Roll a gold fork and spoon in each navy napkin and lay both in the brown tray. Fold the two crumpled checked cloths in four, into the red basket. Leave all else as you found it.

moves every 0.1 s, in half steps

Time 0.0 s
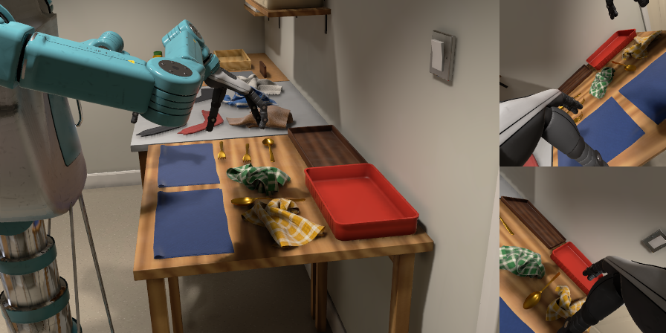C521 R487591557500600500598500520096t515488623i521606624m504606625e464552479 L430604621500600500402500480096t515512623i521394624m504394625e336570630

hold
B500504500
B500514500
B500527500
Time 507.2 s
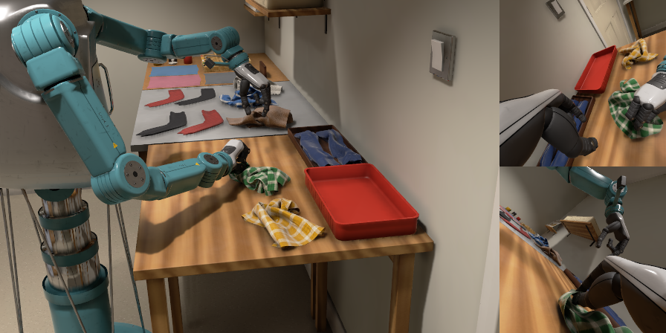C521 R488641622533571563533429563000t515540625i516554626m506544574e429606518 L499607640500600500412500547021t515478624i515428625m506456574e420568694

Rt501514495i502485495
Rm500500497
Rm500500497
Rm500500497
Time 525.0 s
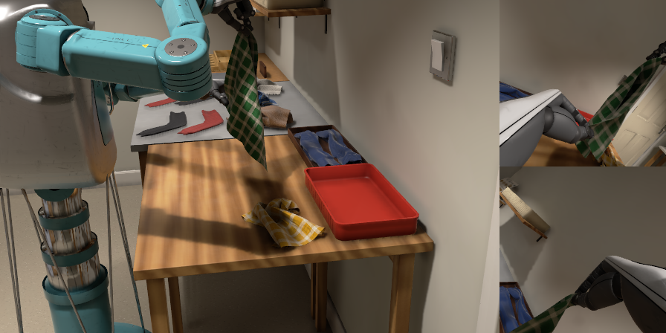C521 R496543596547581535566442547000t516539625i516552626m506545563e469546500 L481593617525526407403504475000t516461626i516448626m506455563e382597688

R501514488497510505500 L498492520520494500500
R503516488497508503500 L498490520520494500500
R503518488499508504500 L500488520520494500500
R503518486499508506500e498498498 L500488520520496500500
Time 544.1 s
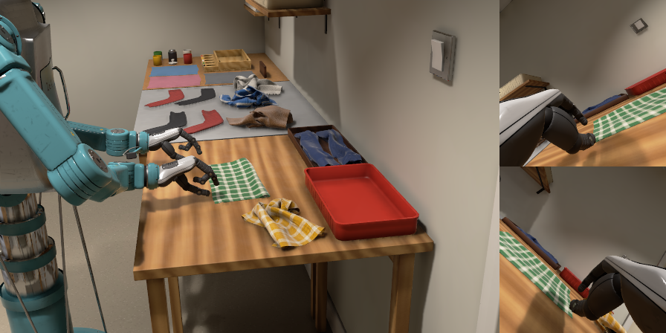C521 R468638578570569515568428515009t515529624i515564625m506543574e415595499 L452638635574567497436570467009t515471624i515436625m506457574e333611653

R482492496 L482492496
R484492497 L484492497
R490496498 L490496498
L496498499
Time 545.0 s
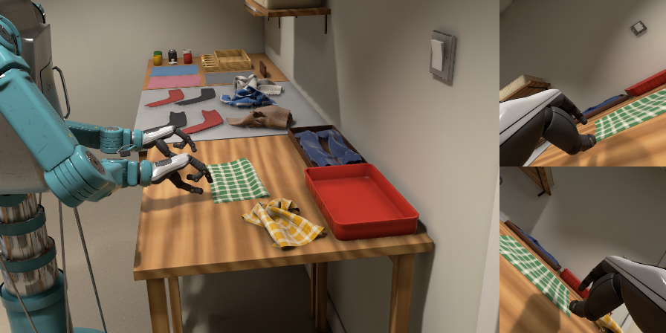C521 R464636578568571517569430518013t515527624i515567625m506543574e415595496 L448636636574568497435569468014t515474624i515432625m506457574e330609655

R485474519490470516500t500483500i500517500 L487484522503512507500
R485476519492468517500t500482500i500518500e529460472 L485484521501512506500
R485476519492468517500t500481500i500518500 L485484521500512508500
R485476519492470517500t500483500i500516500 L487484522502512509500
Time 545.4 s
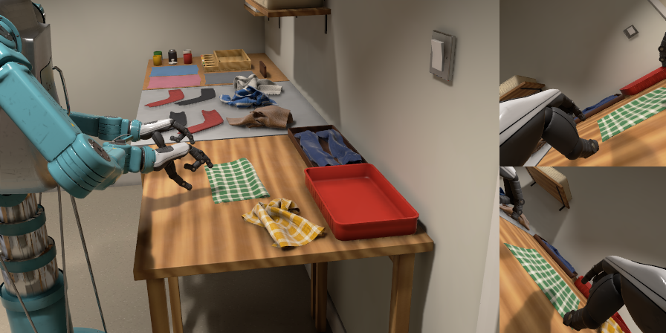C521 R461631583554580526570440538045t515506624i515589626m506543574e420587490 L445633640569572491429566475026t515482624i515425625m506457574e328605667

R485474521490470516500t500488500i500511500 L487484524502512509500
R487476522490470516500 L487484524501512506500
R487480522490468516500 L487484524501512506500
R489484524489468512500 L487484522502512509500
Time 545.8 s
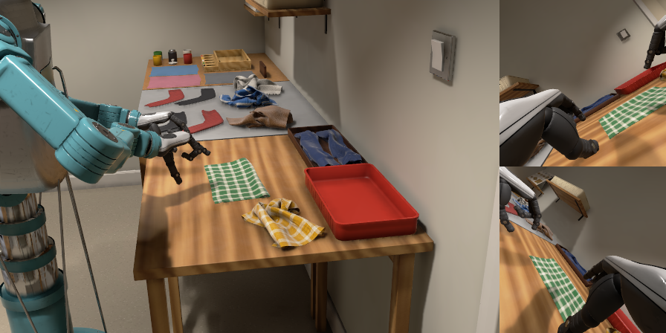C521 R457626588538587530566452558062t515494624i515600626m506543574e426578487 L442629645564575486423562483026t515482624i515425625m506457574e328597680

R488488526488468510500e537454510 L487484522502512509500
R488494528486468507500 L487484524501512506500
R490496528485468505500 L487484524501512506500
R490496528485468505500 L487486522502512509500
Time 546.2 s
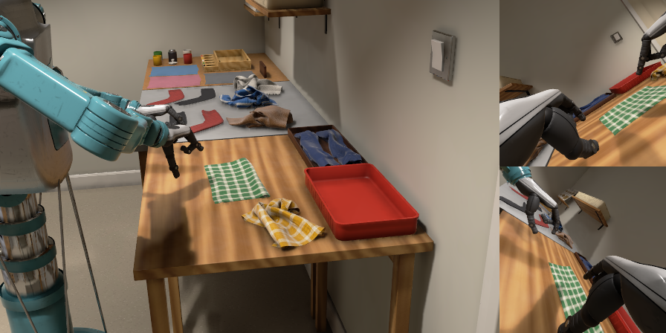C521 R454625593526592529552462576062t515494624i515600626m506543574e433569490 L439626650558579481419557490026t515482624i515425625m506457574e329587692

R490496528485468505500 L487486520502512509500
R490496528484468507500 L489488522502512509500
R490496528484468507500 L487488522504514509500
R489496530485468505500 L487488520504514509500
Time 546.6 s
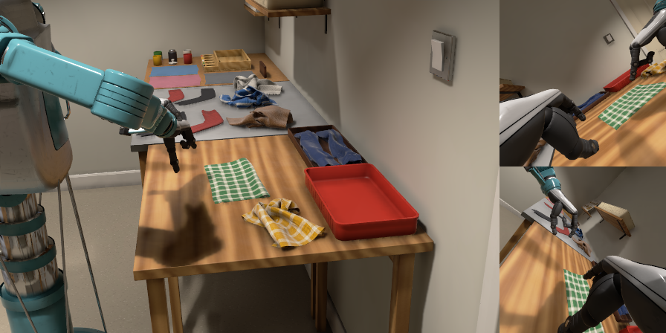C521 R451624599516596523533473591062t515494624i515600626m506543574e441558498 L436623654551583478415552500026t515482624i515425625m506457574e331576701

R487496530485468505500e531422564 L487488520502514509500
R488496528485468505500 L489488520502512509500
R488496528484468507500 L489488520504512509500
R487498530484468507500 L487488520504514511500
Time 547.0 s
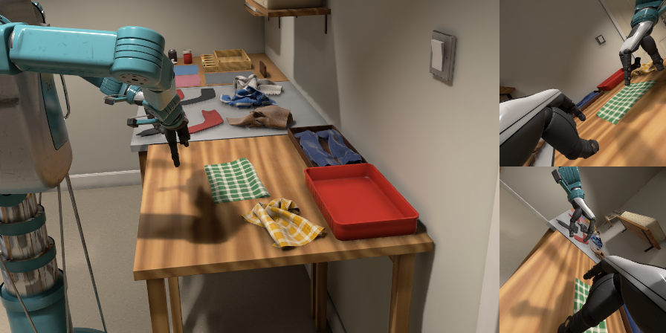C521 R448623605508599514510485598062t515494624i515600626m506543574e446540514 L433621658543587476412546509026t515482624i515425625m506457574e333564707

R487496530485468505500 L487488520502514511500
R489494530487470505500 L487490522502514509500
R491494531487470505500e466430617 L487490520504514509500e505472505
R490496528485472505500e468466587 L490488518504512509500e510454510
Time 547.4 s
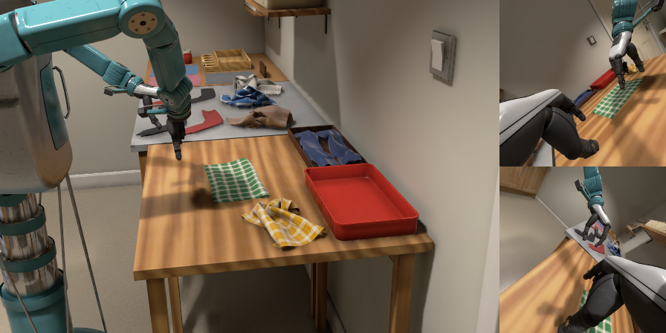C521 R446622612502600506488495599062t515494624i515600626m506543574e442522539 L430619663534590474410539519026t515482624i515425625m506457574e335554710

R491500514487480503500 L493490513e512458509
R497500503
hold
hold
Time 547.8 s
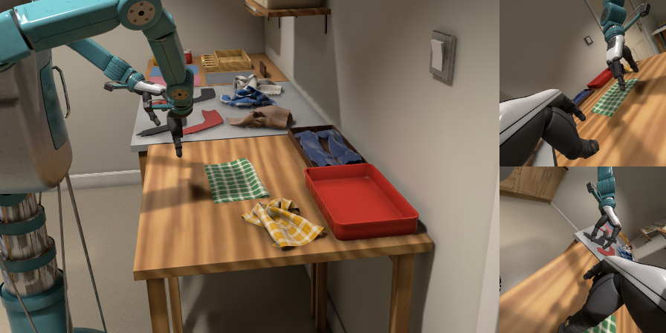C521 R444622613501600500479500598062t515494624i515600626m506543574e440520545 L429618664531591474410537522026t515482624i515425625m506457574e336548711

B501500500
B507497500
B519490500
B532483500
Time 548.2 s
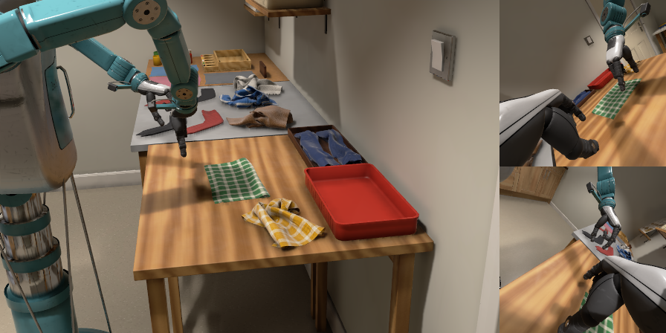C521 R450622612501600500479500598062t515494624i515600626m506543574e444520544 L434617663531591473410538522026t515482624i515425625m506457574e340548710

B542478501
B548476501
B548475500
B544477500
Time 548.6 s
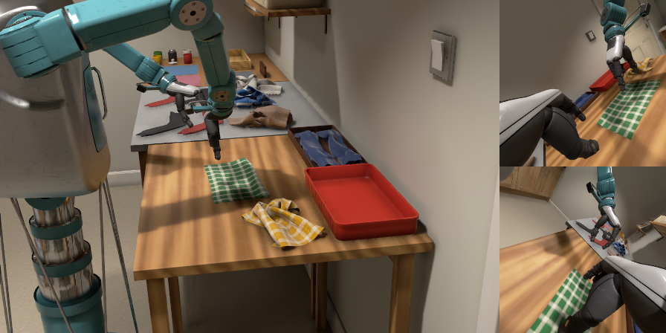C521 R473622606500600500479500598062t515494624i515600626m506543574e466520538 L458618657531591474410537522026t515482624i515425625m506457574e362549704

L498500500 B536481501
B525487501
B511495500
hold
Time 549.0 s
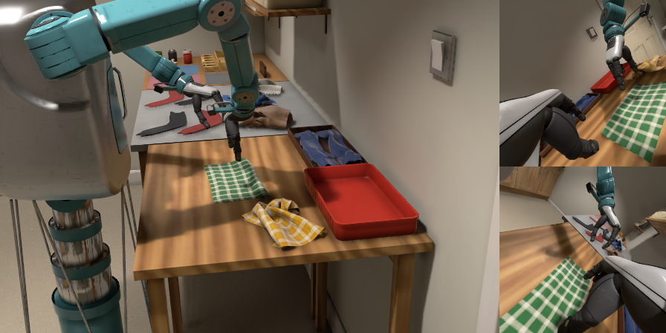C521 R484623603500600500479500598062t515494624i515600626m506543574e479520535 L468618654531591474410537522026t515482624i515425625m506457574e375548701

hold
hold
hold
hold
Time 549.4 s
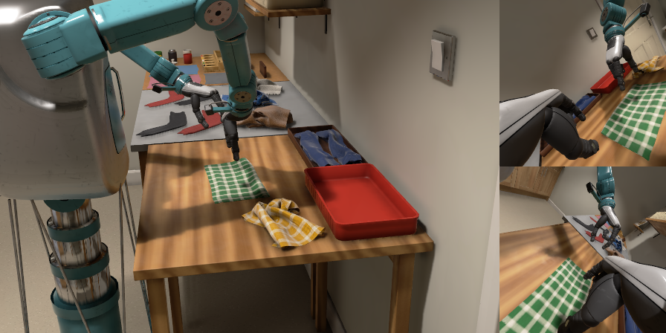C521 R483622604500600500479500598062t515494624i515600626m506543574e478520535 L467618654531591474410537522026t515482624i515425625m506457574e374548701

hold
R498514508
R496530516
R496538520e501538513
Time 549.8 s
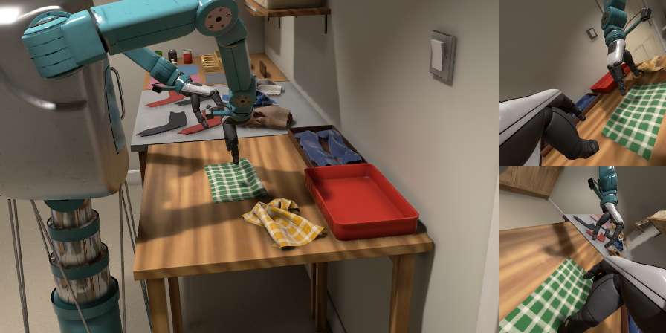C521 R482627606500600500479500598062t515494624i515600626m506543574e478523537 L467618654531591474410537522026t515482624i515425625m506457574e374548701

R496536520e502540509
R496536518e502542511
R496536518e499540512
R496536516e497538512
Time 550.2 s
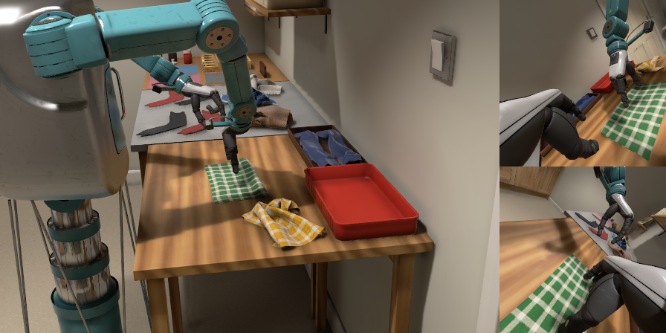C521 R481634610500600500479500598062t515494624i515600626m506543574e479532540 L467618654531591474410537522026t515482624i515425625m506457574e374549701

R498538510e499542506
R499540506500500500500e500544500
R499538504e500544500
R500524502
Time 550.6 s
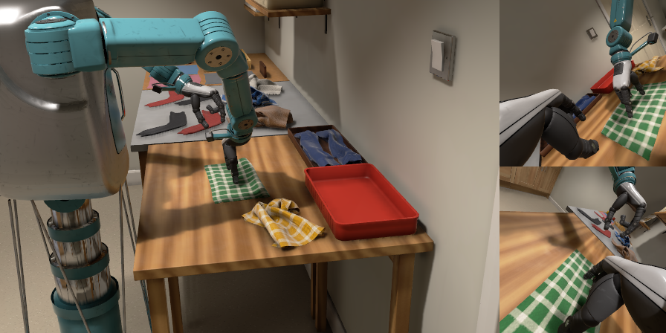C521 R481642611500600500479500598062t515494624i515600626m506543574e478541540 L467618654531591474410537522026t515482624i515425625m506457574e374549701

hold
hold
hold
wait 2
R500502500
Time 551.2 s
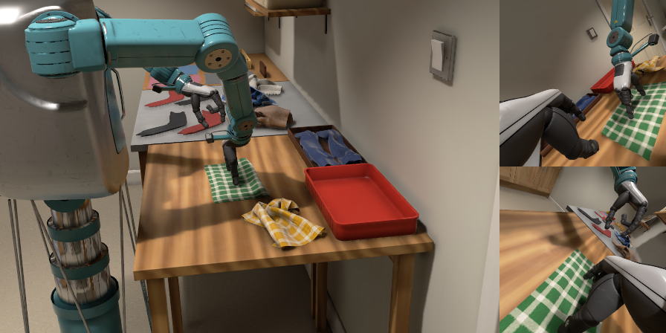C521 R481643611500600500479500598062t515494624i515600626m506543574e478542540 L467618654531591474410537522026t515482624i515425625m506457574e374548701

R500504500
hold
R500504500
hold
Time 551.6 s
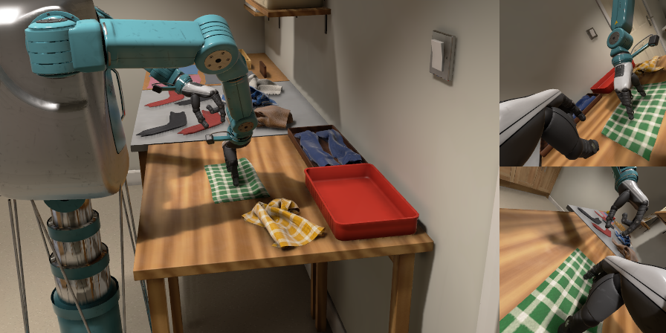C521 R481643611500600500479500598062t515494624i515600626m506543574e478543540 L467618654531591474410537522026t515482624i515425625m506457574e374548701

R498504500500506500500
R498504500500514500500
R500504500500520500500
R500502500500524500500
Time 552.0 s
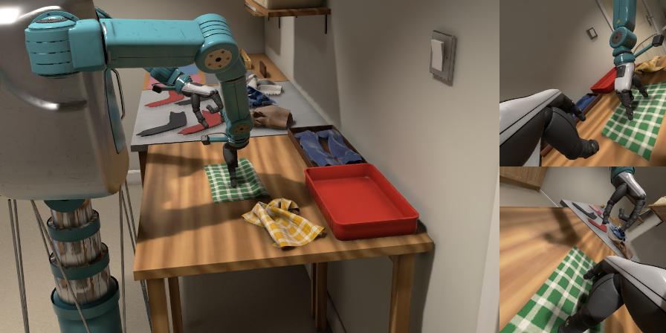C521 R481644611500600500490500599062t515494624i515600626m506543574e478543541 L467618654531591474410537522026t515482624i515425625m506457574e374549701

R500502500500524500500
R500504500500522500500t500503500i500499500
R500504500500522500500t500508501i500495501m500500498
R500504500500524500500t500512502i500490502m500500497
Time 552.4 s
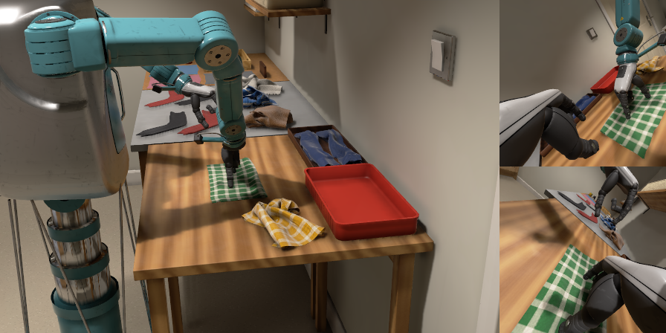C521 R481644611500600500507500600058t515497625i515598626m506543573e478541541 L467618654531591474410537522026t515482624i515425625m506457574e374548701

R500504500500524500500i500492502m500500497
R500504500500524500500t501505501i500496501m500500497
R498506500500518500500t501501500i500501500m500500497
R500506500t502501500i500499500m500500497
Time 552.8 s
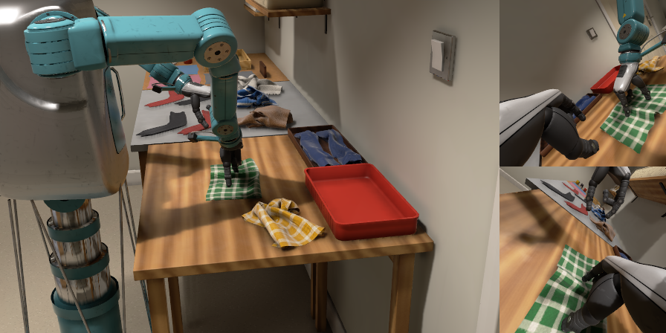C521 R481644611500600500522499598051t513503626i515593627m506543569e478540542 L467618654531591474410537522026t515482624i515425625m506457574e374549701

Rt502505500i500496500m500500497
Rt502504500i500496500m500500497
Rt501502500i500499500m500500497
Rt501500500m500501498
Rt501499500i500502500
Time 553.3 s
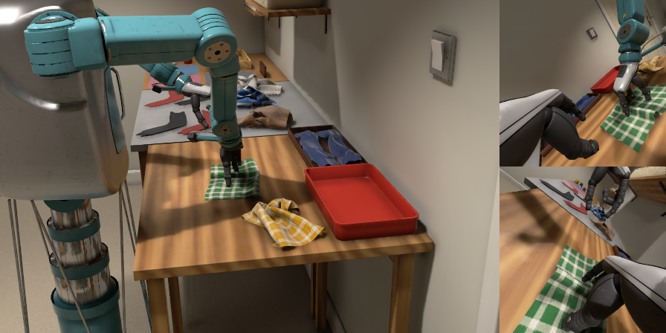C521 R481644611501600500522499598050t514504625i515592627m506544565e477540543 L467618654531591474410537522026t515482624i515425625m506457574e374549701

Rt501498499i500503499m500500501
R500496500t501497500i500504499m500500503
R498486500t501497500i500504499m500500504
R498476500i500502499m500500504
R498472500t500493499i500504499m500500506
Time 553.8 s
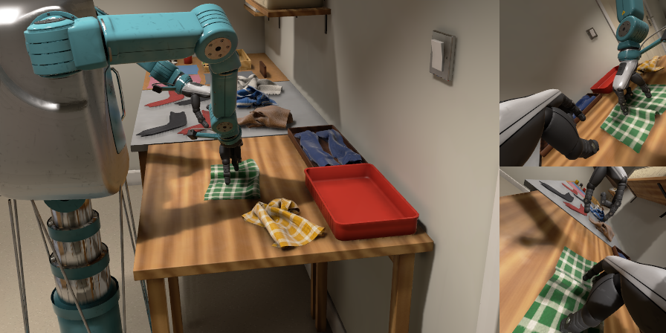C521 R481642611500600500522500598055t515500625i515596626m506544569e478537542 L467618654531591474410537522026t515482624i515425625m506457574e374548701

R500478500m500500505
R500490500m500500504
hold
hold
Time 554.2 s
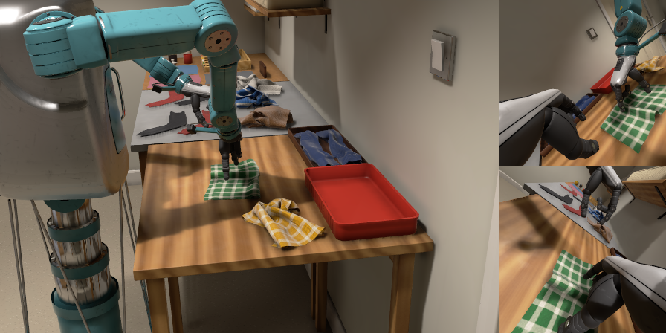C521 R481639611500600500522500598062t515495624i515599625m506544574e478534542 L467618654531591474410537522026t515482624i515425625m506457574e374548701

R498496489504504499500t500503500i500497500e512508474 L510508492502504498500t501501500i500498500
R496490481509508498500t500509500i500491500e524520446 L522514482505508497500
R495488474511508496500t500513500i500488500 L528516477505510495500t500501500
R495488474511506496500t500512500i500488500 L525516479505510497500
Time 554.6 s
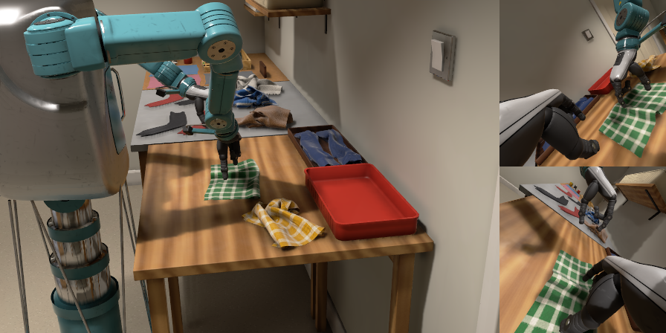C521 R480637608502600505526494596050t515502624i515591625m506544574e481537533 L471620651532591474412538527027t515482624i515423625m506457574e378553701

R493488478513506497500t500512500i500488500e516528436 L525516479505510497500
R493488478513508497500t500501500i500499500e512534435 L527516479507510495500
R495488476511508496500t500505500i500495500m500500499e508534436 L525518479507510495500
R495488476511508496500t500501500i500498500m500499500 L525518479505510497500
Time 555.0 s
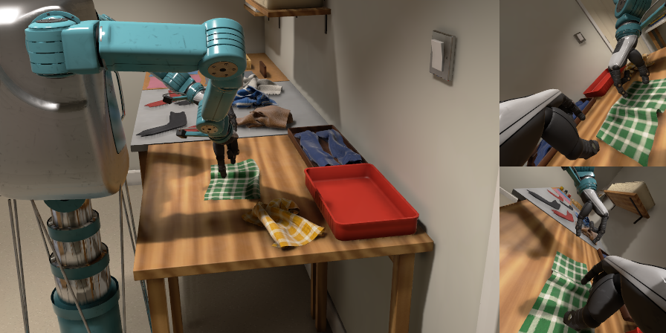C521 R479634603505599514531485594039t515510624i515583625m506544574e484543520 L476624647533591476415539536028t515483624i515423625m506457574e385557700

R493488476511508496500t500504500i500495500m500499500 L525518481505510497500
R495488476513508497500t500503500i500496500m500500501 L525516479505510495500
R495488476513508497500t500504500 L525516479505510495500
R495490476511508496500t500499500i500499500 L527516479505510497500
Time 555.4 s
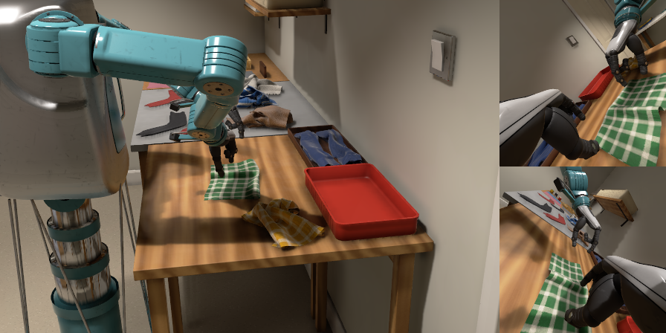C521 R478632599509597522536477591032t515514624i515578626m506543574e484549508 L481627643533591477419540543028t515483624i515423625m506457574e393561698

R497502479511508496500t500504500i500495500m500500499 L527516479505508497500
R502514484511506496500t500501500i500499500m500500499 L525518481505508497500
R502522484511506496500t500503500i500497500 L519522480
R502522484512508494500t500501500i500502500 L517524481502502498500
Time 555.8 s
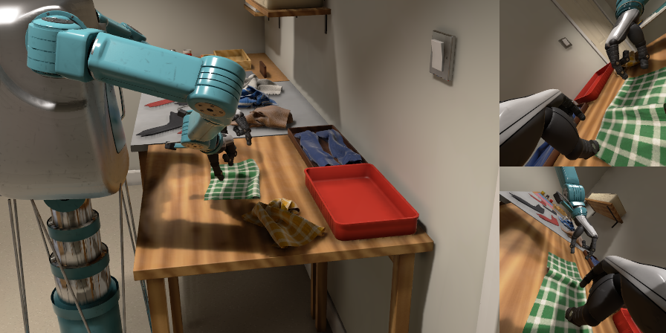C521 R478633594513595530540467586029t515516624i515575626m506543574e482557500 L487631638534591478423541549028t515483624i515423625m506457574e400564696

R502520484512508494500 L515528481
R504520484512508494500 L514528483
R502526490 L509532488
R499530496 L505532495
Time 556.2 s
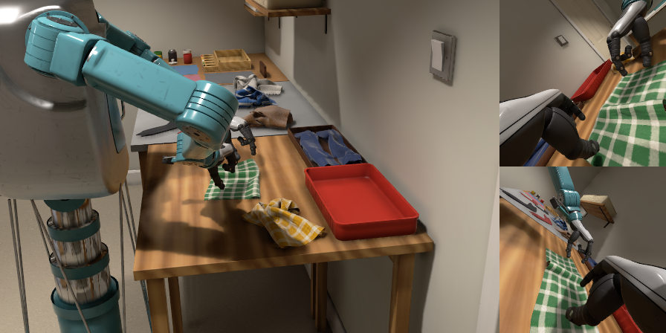C521 R479638592518592536543460581029t515517624i515577626m506543574e477567494 L490638634534591478423540550028t515483624i515423625m506457574e403570692

R500520500e497512505 L502520500
hold
L500500500
hold
hold
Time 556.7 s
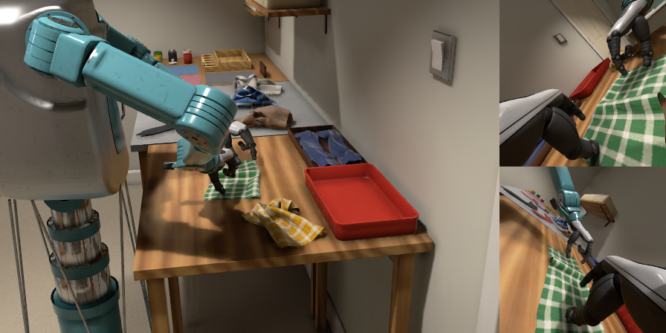C521 R479640592518592536543460581029t515517624i515577626m506543574e477568495 L490640634534591478423541550028t515483624i515423625m506457574e403572691

R500502500 L500502500
hold
R500504500 L500504500
hold
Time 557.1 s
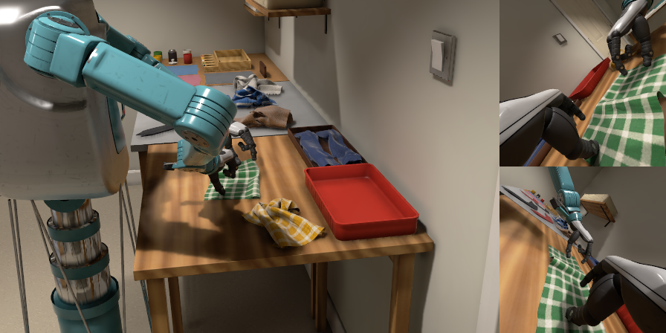C521 R479641591518592536543460581029t515517624i515577626m506543574e477568495 L490641634534591478423541550028t515483624i515423625m506457574e403572691

R498504500 L500504500
hold
R498504498 L502504502
R495504495 L505504505t500501500
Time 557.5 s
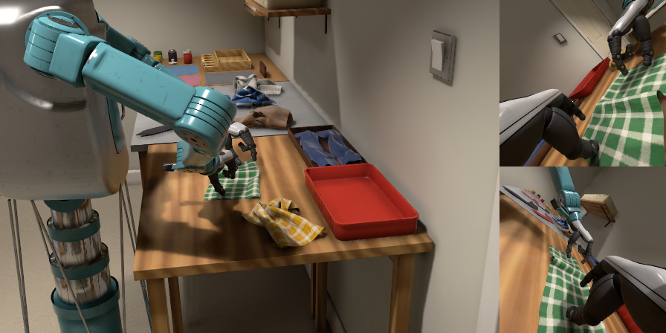C521 R478641591519592536543460581027t515518624i515577626m506543574e477569495 L490641635534591478423541550027t515482624i515423625m506457574e403573691

R493502494 L507504506
R489502495t500498500 L511504505
R484504496 L518502502
R482504500t500497500 L521502499t499503501
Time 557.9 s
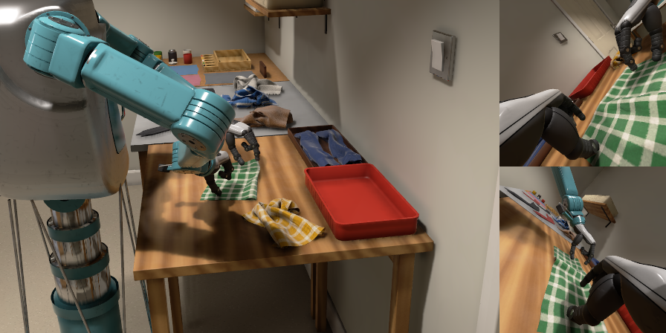C521 R476642590519592536543460581026t515519624i515577626m506543574e476570494 L493641635534591478423540550027t516482624i515423625m506457574e405572691

R479502501 L524504495
R478502505t501495501 L523504491t499503501
R480504508 L523504489
R480504508 L523504489
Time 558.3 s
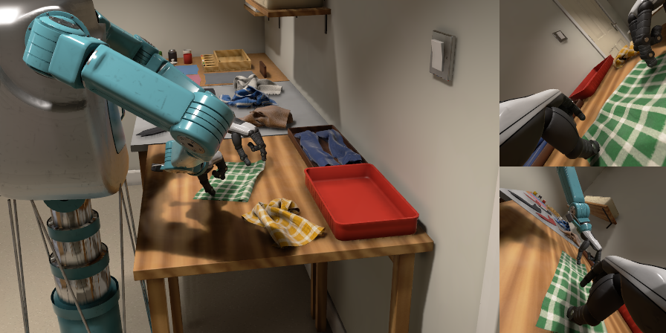C521 R471641591519592536543460581027t514519624i515577626m506543574e475571495 L498641633534592478423540550028t515483625i515423625m506457574e410572689

R478504507t502495501 L521504488
R479502510 L522504486t500502500
R481502512t502494500 L522502484
R481504512 L520502484
